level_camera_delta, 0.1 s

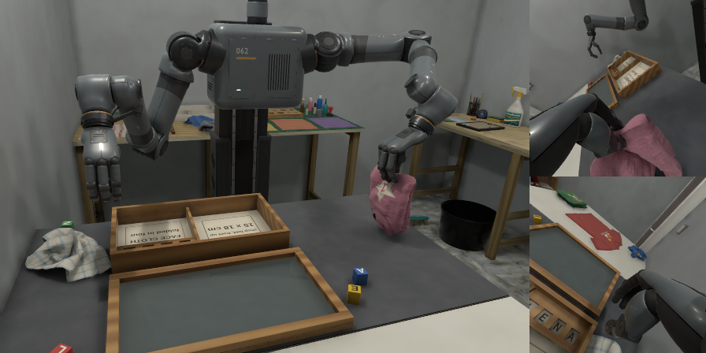R -315 343 782, 0 100 1, 32 1 -95, 30, tips 17 24 124, 26 70 125, 6 70 125, -15 70 121. L 346 359 989, -3 100 -2, 93 4 37, 0, tips 15 -37 124, 24 -52 125, 6 -53 125, -13 -48 121. Base. Camera 541, 1 36 93, 100 -4 0

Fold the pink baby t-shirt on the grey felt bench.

R500500500t500500500i500500500m500500500r500500500 L499479499499493504500t505470487i499517492m500510495r500499500 B500500500
